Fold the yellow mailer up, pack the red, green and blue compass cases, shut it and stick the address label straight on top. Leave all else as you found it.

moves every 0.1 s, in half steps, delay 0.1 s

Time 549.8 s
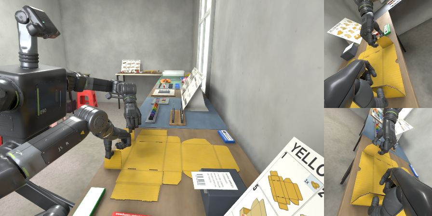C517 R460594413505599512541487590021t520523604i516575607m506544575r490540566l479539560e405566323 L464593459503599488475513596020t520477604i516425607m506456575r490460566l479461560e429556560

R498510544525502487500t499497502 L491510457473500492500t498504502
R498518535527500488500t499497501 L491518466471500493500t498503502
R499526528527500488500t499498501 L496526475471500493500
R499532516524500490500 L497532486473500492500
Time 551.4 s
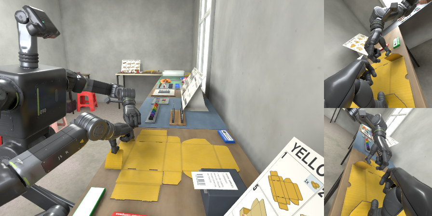C517 R465588421514594531539466585026t519519606i516575607m506544575r490540566l479539560e403572325 L467588450509594468476533591025t518482606i516425607m506456575r490460566l479461560e427562559

R592496438478500509500t499501500 L601496546522500507500t499499500e539472475
R598516432482500509500t499500500e543480520 L607516552518500504500
R599526430486500507500t499500500e539484522 L609526556515500503500
R598530428488500504500 L607530557513500502500
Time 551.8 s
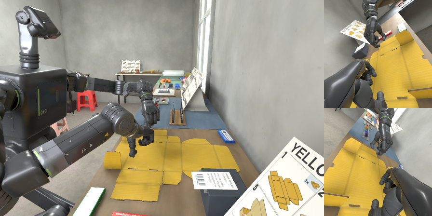C517 R484589407507598516541482589025t517519606i516575607m506544575r490540566l479539560e414566329 L489589460504598483475517595024t517480606i516425607m506456575r490460566l479461560e435556553

R598534428490500503500 L607534557510500502500
R594540430489502501500 L603540554510500502500
R586554436491502500500 L595552551
R562550451 L568548539504498500500
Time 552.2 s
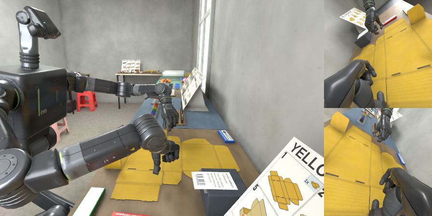C517 R504598391504599510542490590025t517519606i516575607m506544575r490540566l479539560e423564336 L511597472502599490475510596024t517480606i516425607m506456575r490460566l479461560e442557545

R529524478497500499500 L531526520
hold
R496496500
hold
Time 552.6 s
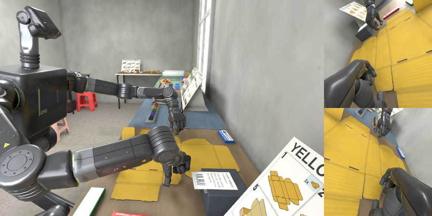C517 R510602387503600508542491590025t517519606i516575607m506544575r490540566l479539560e427565341 L518602475502600491474509596024t517480606i516425607m506456575r490460566l479461560e445559539

L499500498502500499500
hold
R500500500
hold
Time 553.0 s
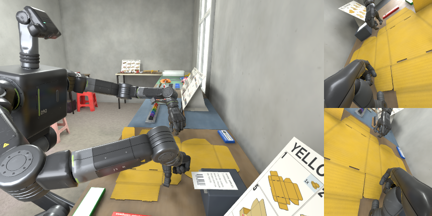C517 R510603387504600508542491590025t517519606i516575607m506544575r490540566l479539560e427565341 L518602475502600492474508596024t517480606i516425607m506456575r490460566l479461560e445559539

hold
hold
R499510503 L499508498
R500520504 L500520496
R501526506 L499528494
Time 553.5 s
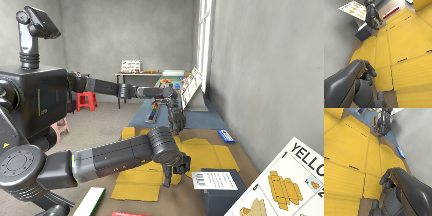C517 R511604387504600508542491590025t517519606i516575607m506544575r490540566l479539560e427565341 L518603475502600492474508596024t517480606i516425607m506456575r490460566l479461560e445559539

R501524506 L499524494
R500514509 L500514491
R499506512 L498502488
R499506516 L497500486
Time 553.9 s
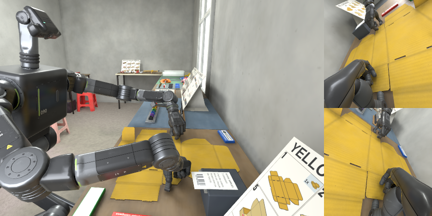C517 R511608388504600508542491590025t516519606i516575607m506544575r490540566l479539560e428567343 L518608474502600492474508596024t517480606i516425607m506456575r490460566l479461560e445561537

R499504519 L498498483
R499496519t501501500 L499490485t501499500
R499488516 L497482486
R499480516t502504499 L497476486e504486500
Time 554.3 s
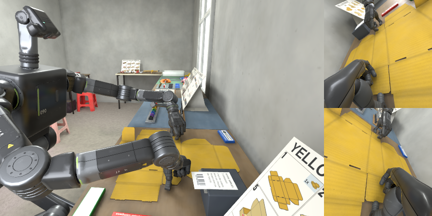C517 R511608389504600507542492590028t515517607i516575607m506544575r490540566l479539560e428567344 L518607472502600493474508596027t515483608i516425607m506456575r490460566l479461560e446561536

R497472515 L495470487t502496497
R496466518t503506497 L493468483t503495497
R498466522t504507497 L494466480t503494496
R500462530t505507496e510482506 L494462472
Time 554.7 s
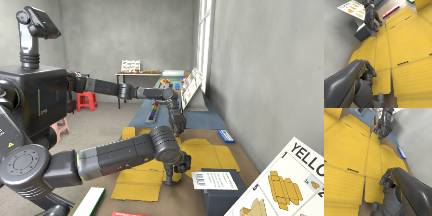C517 R512603390504600507542492590029t514516608i516575607m506544575r490540566l479539560e429565343 L518603472503600493474508596028t515484608i516425607m506456575r490460566l479461560e446558537

R500460538t505507496 L492462464t504494497
R498464548t505507496 L492466455
R499476555t505505497 L493476452t504496498
R501492558t504503499 L493490449t504499499
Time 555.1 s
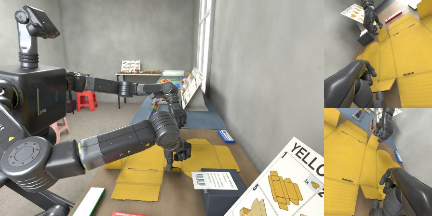C517 R512594395504600508542491590023t517521605i516575607m506544575r490540566l479539560e431561344 L518594466503600492474508596022t516478605i516425607m506456575r490460566l479461560e448555535

R501506558t504499501 L493502447498500501500t503501500
R499514557510500497500t502497502 L492510446490500498500t502503502
R499522553517500493500t501494503 L493518447482500496500
R500508547523502488500t499496502 L494510451475500491500t500503502e492530498
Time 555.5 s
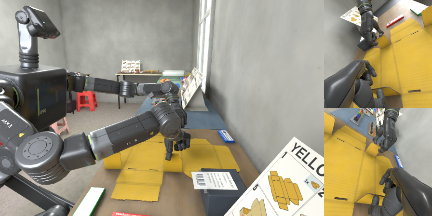C517 R513593407504599510541489590021t521524604i516575607m506544575r490540566l479539560e434562349 L517593456502599490474511596021t519477604i516425607m506456575r490460566l479461560e450555530

R498508544527502486500t497497502 L490508455472500490500t500503501
R497516538527500488500t497498501 L491516466471500493500t499502501
R497526529526500489500t497499501 L493526474471500493500
R499532516526500489500 L499532485473498492500t500501501
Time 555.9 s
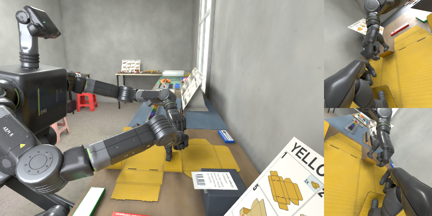C517 R514596416512595528540470586025t518519606i516575607m506544575r490540566l479539560e431570350 L516595445508595471476530592025t519481606i516425607m506456575r490460566l479461560e448563530

R499532507522500491500 L499532494478500493500
R498520501512500493500 L497520499486500496500t500501500
Lt499500500
Rt501499500
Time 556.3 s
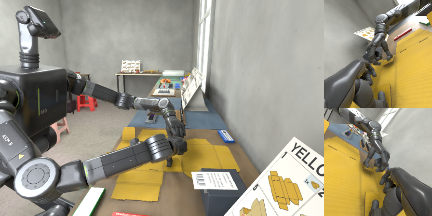C517 R514602419519589541538455581025t517519607i516575607m506544575r490540566l479539560e427578352 L516601443512589457477545586025t519481606i516425607m506456575r490460566l479461560e444572529

hold
hold
Rt501499500
hold
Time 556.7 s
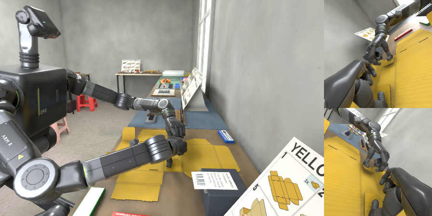C517 R514602419519589541538455581025t517519606i516575607m506544575r490540566l479539560e427578352 L516601443512589456477545586025t518481606i516425607m506456575r490460566l479461560e444572529

Rt501499500 L497500499
hold
Rt502499500
hold
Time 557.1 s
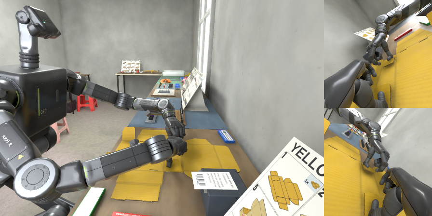C517 R514602419519589541538455581025t517519606i516575607m506544575r490540566l479539560e427578352 L516601443512589456477545586025t518481606i516425607m506456575r490460566l479461560e444572529

hold
R495448498491500505500e515464485 L496448505511500503500t501500500
R486404491480500509500e526432473 L488404511522500507500
R466404470475500509500t499500500e512430458 L470402534526500507500t499500500
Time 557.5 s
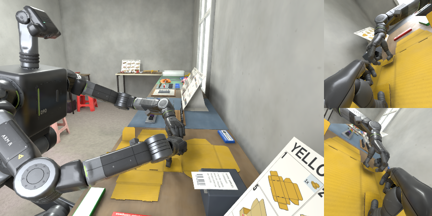C517 R514599419517591539538458582026t519518606i516575607m506544575r490540566l479539560e428576351 L515599443511591459476542588025t518481606i516425607m506456575r490460566l479461560e445570530

R440448450474500511500t498501500 L449446557527500508500t498500500
R429482429476496510500 L440482579523504506500
R426504415480490509500t498501500 L440506595521510505500e464480569
R431524403486484507500t499500500 L446524608518518504500e456490566
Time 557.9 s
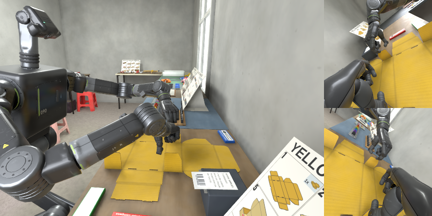C517 R503586409511597521540476589025t517519606i516575607m506544575r490540566l479539560e426565339 L506586455507597477476524594025t517481606i516425607m506456575r490460566l479461560e444557541

R438532395489478506500 L453530613514522504500e454498558
R440536391489476506500 L456534614511524503500e453502552
R442538395489478506500 L458538613511522503500e453502548
R446550406493482504500 L461552602508518502500e454506542
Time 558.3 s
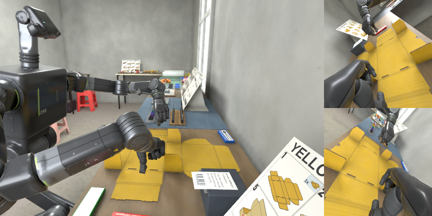C517 R489593387504599513528487595025t517519606i516575607m506544575r490540566l479539560e414564328 L496592479502599487489513598025t517481606i516425607m506456575r490460566l479461560e434556555

R452562422495486503500 L464562587505512502500
R470544452 L477544551503508501500
L492516520
R499500498
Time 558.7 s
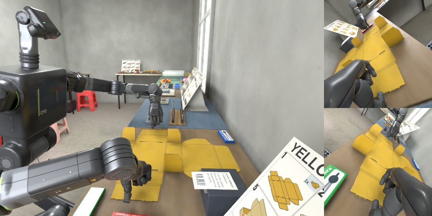C517 R479603371501600509519491598025t517519606i516575607m506544575r490540566l479539560e404565322 L490602496501600491498509600025t517481606i516425607m506456575r490460566l479461560e425558563

hold
R498500501
R497508504 L498508496
R499520507 L499518494
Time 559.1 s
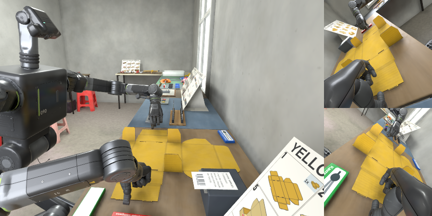C517 R479603371501600509519491598025t517519606i516575607m506544575r490540566l479539560e404565322 L490603497500600491498509600025t517481606i516425607m506456575r490460566l479461560e425558562

R499524507 L499524494
R499522507 L501522493
R498512508 L498514492
R498506510 L498504492
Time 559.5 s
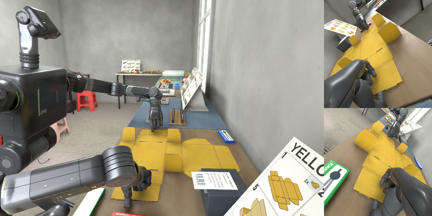C517 R479608372501600509519491598025t517519606i516575607m506544575r490540566l479539560e404567322 L490607495500600491498509600025t517481606i516425607m506456575r490460566l479461560e426560561

R499506514 L499500489
R499504514 L498498488
R499496514 L498492488t500499500
R499488514t501502500 L498482488
